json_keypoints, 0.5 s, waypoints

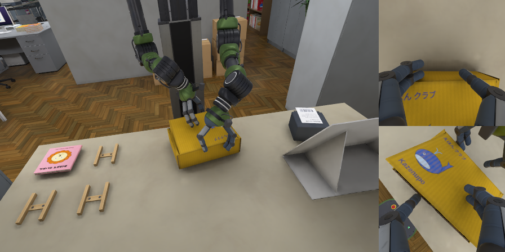R 543 4 112, 41 31 -86, 84 -50 22, 87, tips 0 -51 146, 12 51 147, -12 55 147. L 698 41 80, 33 -11 -94, 14 -98 16, 66, tips 0 42 141, 12 -41 143, -12 -41 142. Base. Camera 1224 -75 595, -79 4 -61, 12 99 -8
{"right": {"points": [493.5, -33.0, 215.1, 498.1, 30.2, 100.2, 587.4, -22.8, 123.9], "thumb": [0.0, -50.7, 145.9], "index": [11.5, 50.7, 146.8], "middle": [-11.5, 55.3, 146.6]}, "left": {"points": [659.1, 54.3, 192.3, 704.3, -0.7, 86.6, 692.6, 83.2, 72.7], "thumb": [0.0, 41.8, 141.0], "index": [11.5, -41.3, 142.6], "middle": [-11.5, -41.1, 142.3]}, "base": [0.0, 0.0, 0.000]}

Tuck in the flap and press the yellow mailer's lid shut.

{"right": {"points": [483.7, -42.9, 200.9, 478.6, 26.3, 90.7, 564.9, -26.0, 100.4], "thumb": [0.0, -51.8, 145.9], "index": [11.5, 51.3, 146.8], "middle": [-11.5, 42.7, 147.2]}, "left": {"points": [659.0, 54.4, 192.3, 704.3, -0.6, 86.6, 692.5, 83.4, 72.8], "thumb": [0.0, 41.7, 141.1], "index": [11.5, -41.4, 142.6], "middle": [-11.5, -41.3, 143.3]}, "base": [-0.1, 0.0, 0.000]}
